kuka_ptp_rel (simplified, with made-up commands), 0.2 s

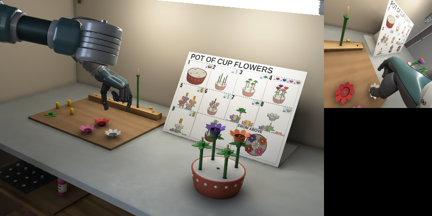R joints 46 79 -66 119 38 -92 113, 428 -415 102, 0 -3 -100, 34 -94 3, 37, tips 14 11 124, 15 83 125, 6 44 74, -10 40 66, -21 39 59. Torso joints 753. Base. Camera -699 -898 543, 90 26 -34, 29 -96 3

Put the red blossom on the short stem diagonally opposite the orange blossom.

PTP_REL {A1 3.20, A2 -7.17, A3 -3.99, A4 -1.54, A5 -1.95, A6 -4.01, A7 2.54}
GRIP(37.8)
